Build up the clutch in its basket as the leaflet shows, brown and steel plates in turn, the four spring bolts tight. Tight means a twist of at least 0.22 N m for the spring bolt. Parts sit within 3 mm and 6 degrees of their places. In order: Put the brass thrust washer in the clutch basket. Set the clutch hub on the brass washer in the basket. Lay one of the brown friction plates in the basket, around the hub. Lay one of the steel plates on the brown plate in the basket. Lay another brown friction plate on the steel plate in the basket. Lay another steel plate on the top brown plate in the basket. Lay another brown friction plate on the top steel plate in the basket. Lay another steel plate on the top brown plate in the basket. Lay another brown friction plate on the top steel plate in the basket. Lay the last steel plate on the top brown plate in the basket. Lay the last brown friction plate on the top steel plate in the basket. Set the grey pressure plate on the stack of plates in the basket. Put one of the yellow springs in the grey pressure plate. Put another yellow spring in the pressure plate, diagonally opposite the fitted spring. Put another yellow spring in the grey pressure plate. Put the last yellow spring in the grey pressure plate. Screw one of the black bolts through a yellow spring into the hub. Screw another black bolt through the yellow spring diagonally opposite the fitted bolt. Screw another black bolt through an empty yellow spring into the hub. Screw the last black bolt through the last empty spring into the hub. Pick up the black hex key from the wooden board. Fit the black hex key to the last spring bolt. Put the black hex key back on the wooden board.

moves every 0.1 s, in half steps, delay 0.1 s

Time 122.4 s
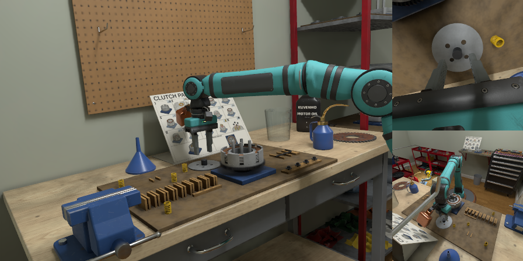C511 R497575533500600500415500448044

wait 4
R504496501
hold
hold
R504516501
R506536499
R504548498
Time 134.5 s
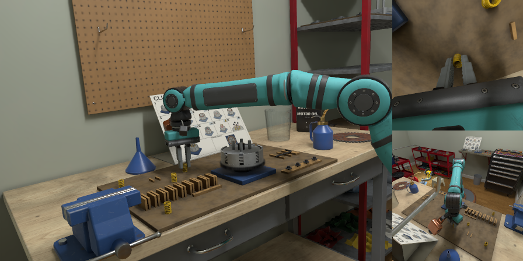C511 R480582520500600499406500465016

R543436490500512500500
R570426484500520500500
R593418480500528500500
R602416477500530500500
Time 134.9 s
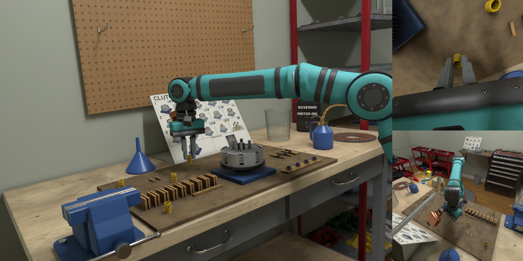C511 R487573518500600500404500472016

R605414476500532500500
R608418475500532500500
R610422475498532499500
R615430475500534500500
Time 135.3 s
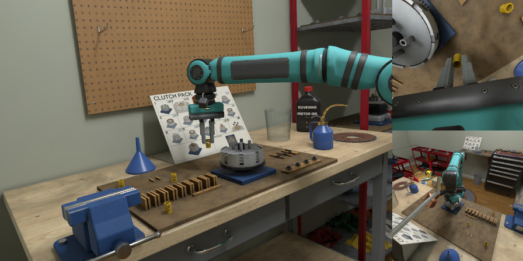C511 R504560514499600500401499490016

R618444475498534499500
R616460474500534500500
R594482478500528500500
R568500485500520500500
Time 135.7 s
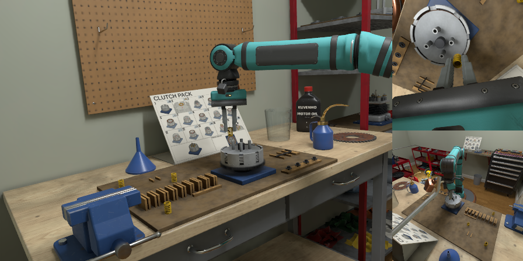C511 R524551509499600500401499511016

R537508491
hold
hold
hold
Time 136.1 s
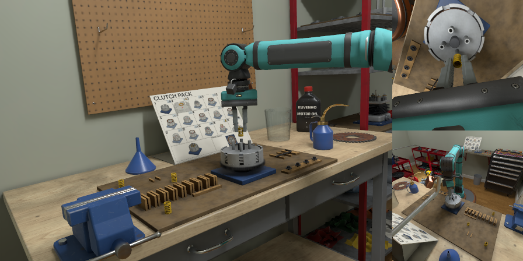C511 R529553508499600499401499516016

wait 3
R503496499500502500500
hold
hold
R503498499
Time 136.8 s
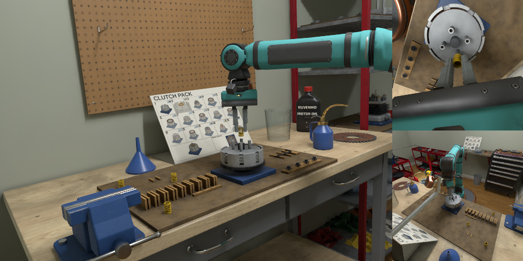C511 R529553508499600499401499517016

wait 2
R503500499
R503504499500498500500
R503508499
R503510499
R502510501
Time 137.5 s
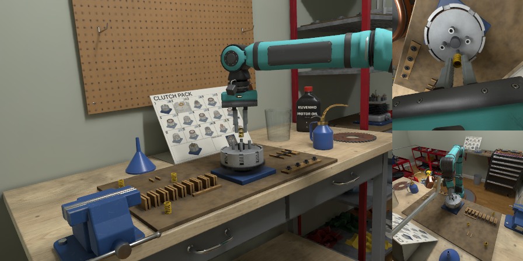C511 R529554508499600499401499516016

R502510501
R503510499
R503510499
R503510499
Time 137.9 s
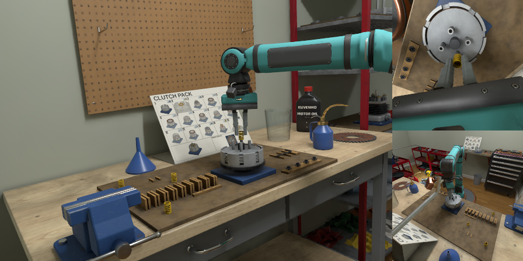C511 R529556508499600499401499516016

R503512499
R503512499
R503510499
R503510499
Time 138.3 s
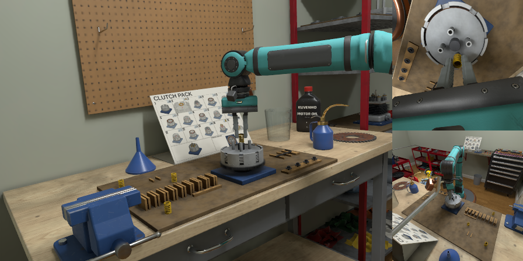C511 R529558508499600499401499516016

R503510499
R503512499
R503512499
R503508499500500500510
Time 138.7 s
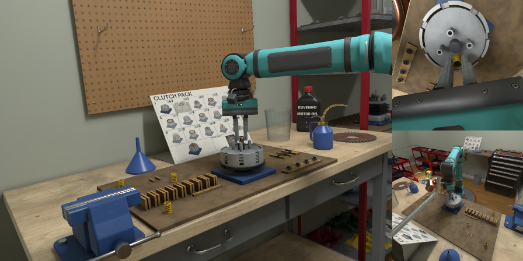C511 R529560508499600499401499516016

R503504499
hold
hold
hold
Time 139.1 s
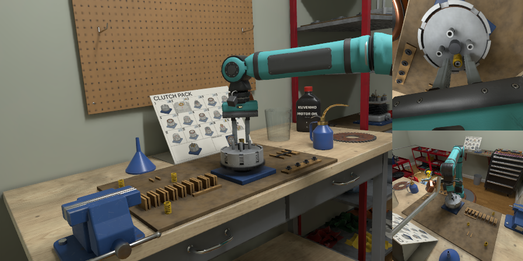C511 R529562508499600499401499516026

hold
R501474498
R495454497500500500504
R463446490
R426456482
R390478475
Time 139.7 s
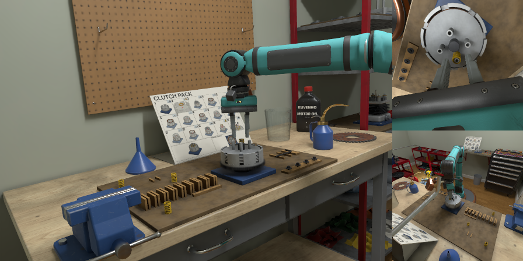C511 R526555507499600500401499516030

R371500470
R368524467
R371542467500500500500
R374558469
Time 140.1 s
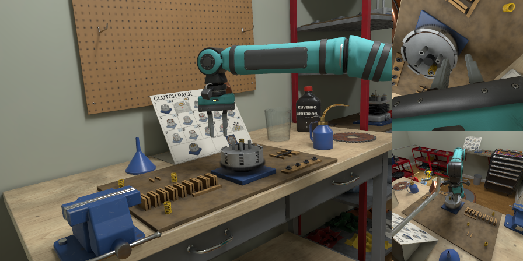C511 R505556503500600500401500516030

R377566469
R380568471
R386566472
R405554477
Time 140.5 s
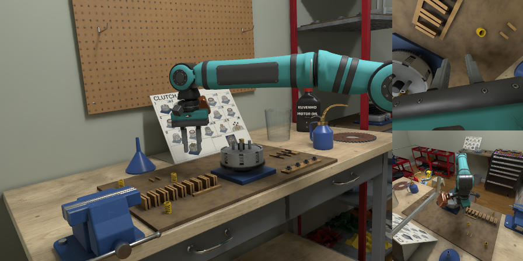C511 R484567498500600500401500516030

R428542481
R459524490
hold
hold
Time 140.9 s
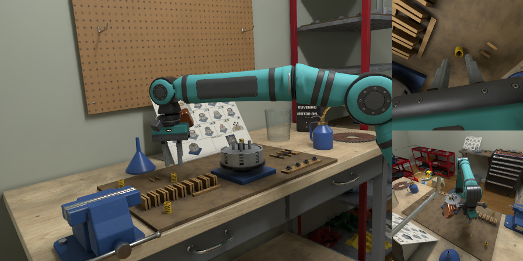C511 R472574496500600500401500516030

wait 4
R503496499
hold
hold
R506514499
R507532500
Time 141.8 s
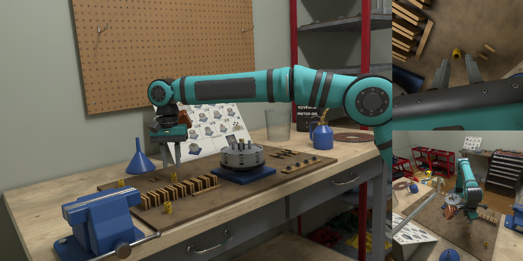C511 R472574496500600500401500516030

R507540500
R504536501502498501500
R504526501
R503516499
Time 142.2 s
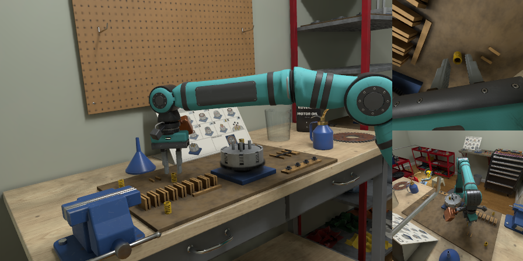C511 R472581496500600500401500515030

hold
hold
hold
R503498499500502500470
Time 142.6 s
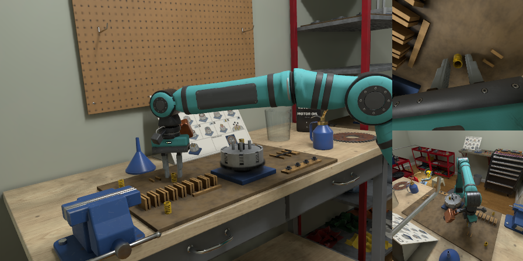C511 R472583496500600500401500515030

hold
hold
hold
hold
hold
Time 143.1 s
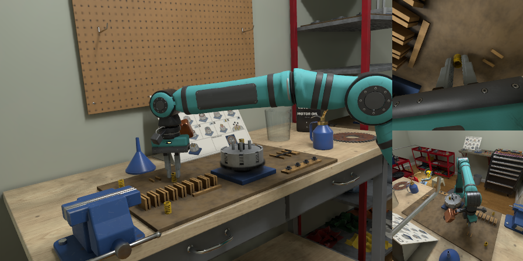C511 R473583496500600500401500516017

R507478500
R519458501
R549438502
R582428499
R605424500
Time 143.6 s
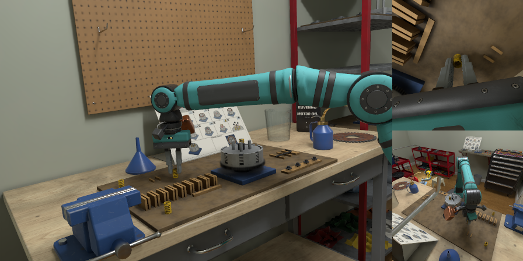C511 R475578496500600500401500516017

R616420498
R620422500
R620424500
R621424501501500498500
